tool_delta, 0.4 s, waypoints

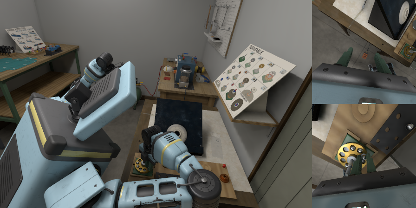R 20 696 557, 0 100 0, 69 0 -73, 15. L -178 475 941, 41 90 10, 25 -1 -97, 65. Base. Camera 756, 4 51 86, 100 -8 0

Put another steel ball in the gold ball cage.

R500500499499501500504 L500500501 B500500500
